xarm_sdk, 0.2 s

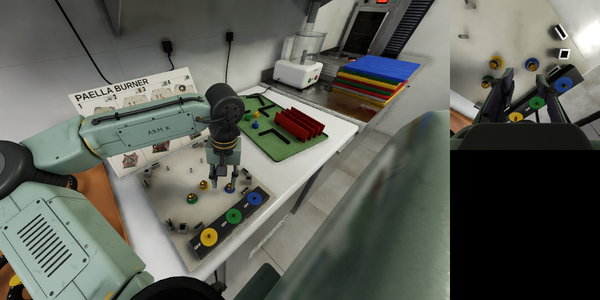R 455 -249 81, 0 0 -100, -70 -72 0, 42. Base. Head -40 43. Camera 219 -54 488, 56 -47 -68, -64 -76 0
arm.set_servo_cartesian([455.4, -249.5, 81.0, -179.9, -0.3, -44.2])
arm.set_gripper_position(300)
base.move(0.0, 0.0, 0.0)
head.move(-40.2, 43.0)

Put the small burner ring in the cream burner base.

arm.set_servo_cartesian([463.4, -197.8, 88.6, -180.0, 0.0, -54.5])
arm.set_gripper_position(557)
base.move(0.0, -0.1, 0.0)
